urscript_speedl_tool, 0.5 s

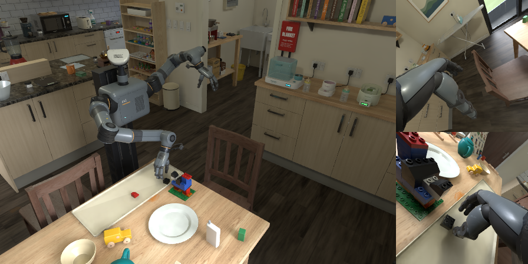R -202 1040 1222, 0 100 0, -44 0 -90, 43, tips 17 17 124, 26 76 124, 6 76 125, -13 40 67. L 60 674 1667, 1 100 0, -91 1 42, 96, tips 17 13 122, 29 -106 123, 6 -107 125, -18 -107 121. Base. Camera 1106, 0 52 85, 100 0 0

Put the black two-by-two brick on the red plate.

speedl(in_tool([0.024, -0.008, 0.028, 0.00, 0.00, 0.00]), a=5) # right
rq_move(142) # right
set_thumb([0.000, 0.000, 0.000]) # right
set_index([0.000, 0.000, 0.000]) # right
set_middle([0.000, 0.000, 0.000]) # right
set_ring([0.000, 0.000, 0.000]) # right
speedl(in_tool([0.000, 0.000, 0.000, 0.00, 0.00, 0.00]), a=5) # left
rq_move(0) # left
set_thumb([0.000, 0.000, 0.000]) # left
set_index([0.000, 0.000, 0.000]) # left
set_middle([0.000, 0.000, 0.000]) # left
set_ring([0.000, 0.000, 0.000]) # left
set_base([0.000, 0.000, 0.000])
